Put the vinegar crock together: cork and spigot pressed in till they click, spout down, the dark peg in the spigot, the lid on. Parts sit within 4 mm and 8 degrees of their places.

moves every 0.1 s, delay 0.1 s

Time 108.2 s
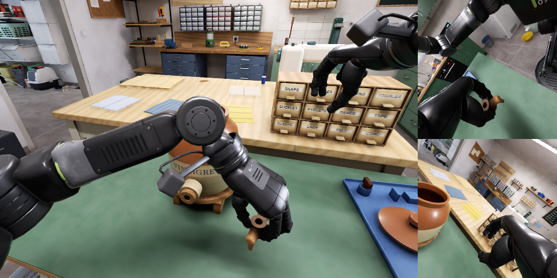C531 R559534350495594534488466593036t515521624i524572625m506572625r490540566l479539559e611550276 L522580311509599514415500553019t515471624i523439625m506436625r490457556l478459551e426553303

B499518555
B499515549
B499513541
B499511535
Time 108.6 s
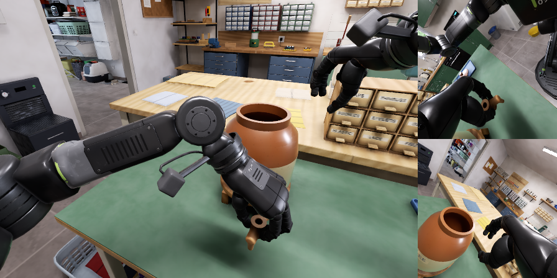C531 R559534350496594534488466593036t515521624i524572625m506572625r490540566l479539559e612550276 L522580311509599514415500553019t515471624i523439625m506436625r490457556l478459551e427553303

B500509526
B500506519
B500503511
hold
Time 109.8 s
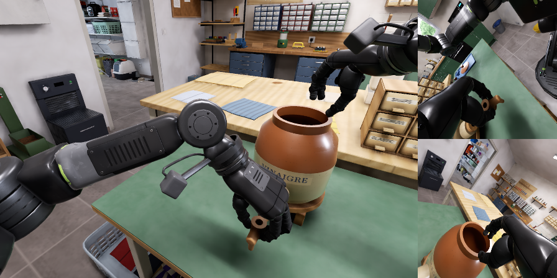C531 R559538349496594534488466593036t515521624i524572625m506572625r490540566l479539559e612552276 L522583312509599515415500553019t515471624i523439625m506436625r490457556l478459551e427555303

R497521497 L509516512
R498518498 L508510512
R498516499 L505503508
R499515499
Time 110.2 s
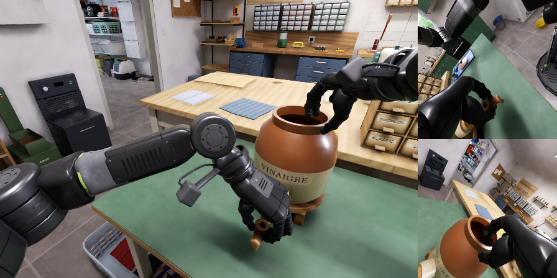C531 R558546349495594534487466593036t515521624i524572625m506572625r490540566l479539559e614557274 L526590316507599515414498551019t515471624i523439625m506436625r490457556l478459551e431558304

R499510498
hold
hold
hold
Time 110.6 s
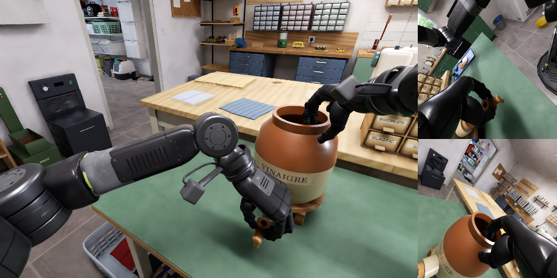C531 R558551348495594534487466593036t515521624i524572625m506572625r490540566l479539559e616560272 L526590317507599515414498551019t515471624i523439625m506436625r490457556l478459551e431558304

Rt500503500i500497500m500497500 L500499502500499499500
Rt500506500i500495500m500495500 L501499506
Ri500495500m500495500 L503499508
Rt500505500i500495500m500495500 L503499507
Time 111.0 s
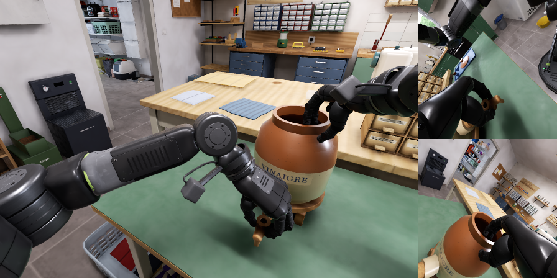C531 R558551348495594534487466593029t515525624i524569625m506569625r490540566l479539559e616560272 L527590319508598515414499551019t515471624i523439625m506436625r490457556l478459551e432558304

Rt500504500i500495500m500495500 L504499506
Rt500504500i500495500m500495500 L503499505
Rt500504500i500495500m500495500
Rt500504500i500494500m500495500
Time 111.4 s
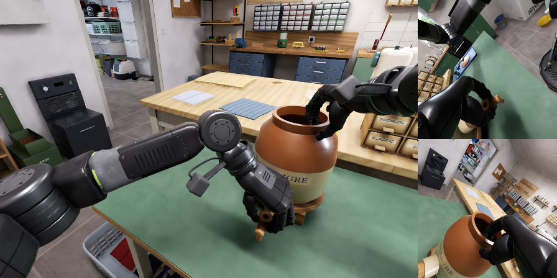C531 R558551348495594534487466593018t515530624i524563626m506563625r490540566l479539559e616560272 L529590321508598515414499551019t515471624i523439625m506436625r490457556l478459551e434558304

Rt500504500i500494500m500495500
Rt500505500i499494500m500495500 L499498499
R499499499t500505500i499499500m500500499
Rt500505500i499500499m500501499
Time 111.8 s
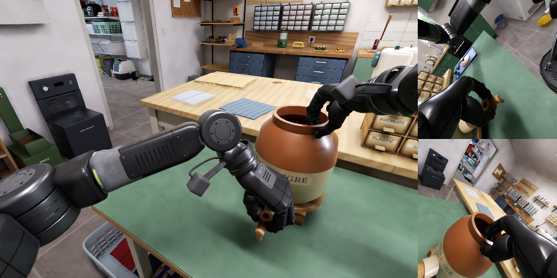C531 R558551349495594534487466593009t515535625i524559626m506559626r490540566l479539559e616560272 L529590321508598515414499551019t515471624i523439625m506436625r490457556l478459551e435558304

Rt500503499i499495499m500496499
Rt501508497i499491498m500492498r500501498l500500498
Rt501514494i498487496m499489496r500500497
Rt501516494m499489495l501500497
Rt501517494i498489496r500500497
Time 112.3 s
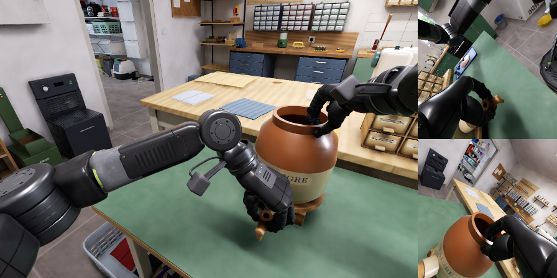C531 R558551349495594534487466593006t515537624i524557626m506558626r490540564l479539558e616560272 L529590321508598515414499551019t515471624i523439625m506436625r490457556l478459551e435558304

Rr500500497l501501498 L500498498
Rl500500498
R499499498t503527488i497484493m499485493r500500497l500500498 L501498501t502472490i499510496m499515493r500500501l500500501
R499500497t505539478i495477489m498479488l500500498 L502499505t504460481i497517493m499521489
R498501497t506540477i494476489m498478488r499500497l500501498 L504499507t504458480i497518493m499522489
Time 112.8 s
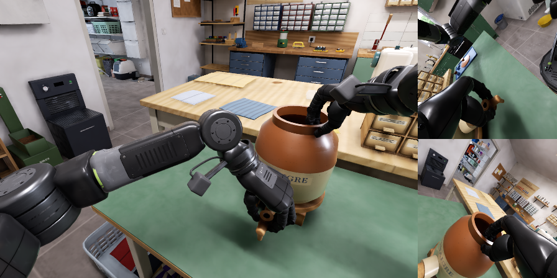C531 R558551349495594534487466593005t515537624i524557626m507557626r491540561l479539555e616560272 L529590321508598515414499551019t515471624i524440625m506436625r490457556l478459551e435558304

R498502496i494476488m497478487r499501498l500501498 L505499508t504458479r499499499
R498503496i494475488l500501498 L505498508500499500500t504459479l500500499e507496500
R497504496r500501498 L504498507i498519492
R497504496 L503498505
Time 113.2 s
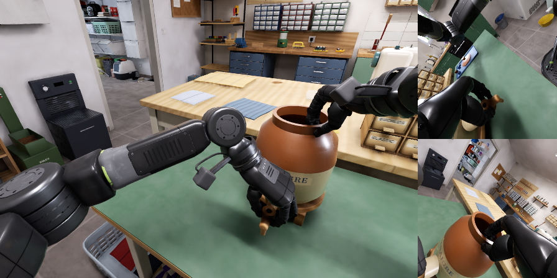C531 R558551348495594534487465593003t516539623i525558626m507558626r490541558l478541552e616560272 L531590325508599515414499550017t515469624i523439625m502436625r490457556l478459551e438558304

L502499505
R497504496t506537478i494474487r500502499l500501499 L503498504
L503498505
L503498506t500460480
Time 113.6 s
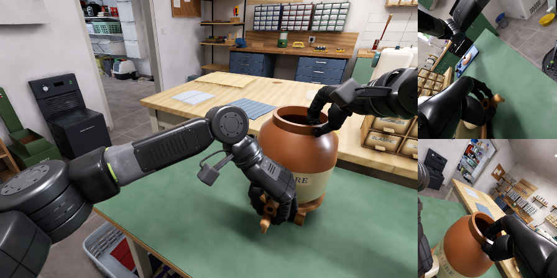C531 R558551348495594535488465593003t515540623i524558626m507558626r490541556l478541551e616560272 L532590326508599515414499550016t518469624i526439625m502438624r489457556l478459551e440557305

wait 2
Rt506536480m497476486 Lt502459478i494520491m503518491
hold
L502498503
R498502498 L501498501
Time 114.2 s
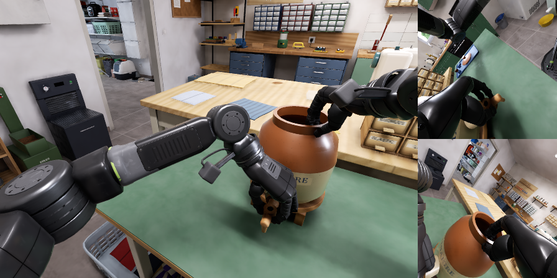C531 R558551349495594535487465593003t514540623i523558626m507558626r490543556l478542551e616561272 L533590327507599514414499551016t519469624i526439625m503438624r489457556l478459551e441557305

R499500498 L500498499
R500499499 L499498497
R500498499 L498498495
R500497499t507537479
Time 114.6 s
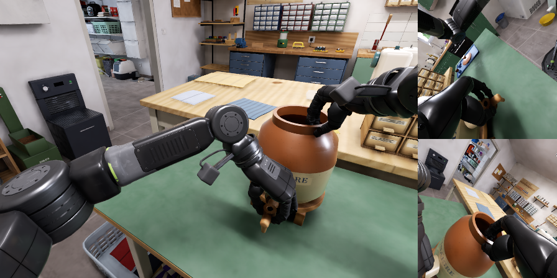C531 R558551348495594534487466593003t515539623i523558626m507558626r490543556l478542551e616560272 L532590327508599515413499550016t519469624i526439625m502438624r489457556l478459551e440557305

hold
L499498496
R500498499
hold
Rt503521491i498486495m499488494 Lt501478492i497510496m502511495
R500497499t500501500i500500501m500499500 L499497496t501500500i500501500m500501500
Rt500499500i500501500m500501500 Lt500501500i500499500m500499500
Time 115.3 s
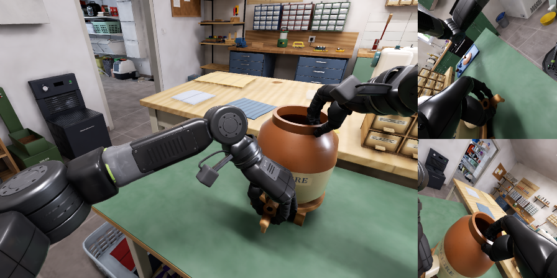C531 R558551348495594534487466593004t515538624i524558626m507557626r490543556l478542551e616560272 L532590326508598516413499550017t518469624i525439625m502437625r489457556l478459551e439557304

R500497499t500499500i499502500m500502500 Lt500501500i500498500m500499500
R499497499t500499499i499502499m500502499 L499497497t500501500i500498500m500498500
R499496499t500498499i499502499m500502499 L498497499t500501499i500497500m500498499
R498491499t500492500i500507499m499507499r500500503l500499503 L499497499t499507499i500492500m501491500r500502504l501501503
